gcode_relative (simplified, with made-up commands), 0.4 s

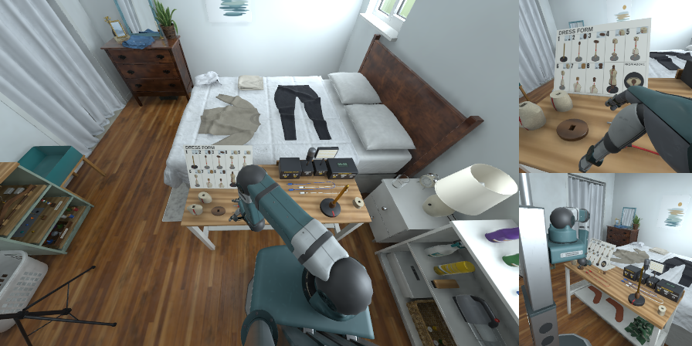R 400 389 74, -2 71 -70, 100 3 0, 96, tips 15 -12 123, 21 104 125, 4 106 125. Base. Head 7 55. Camera 12 182 1019, 58 7 -81, 12 -99 0

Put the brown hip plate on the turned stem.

G91 G1 X12.1 Y33.2 Z-6.3 A0.2 B0.2 C1.8 S96.0
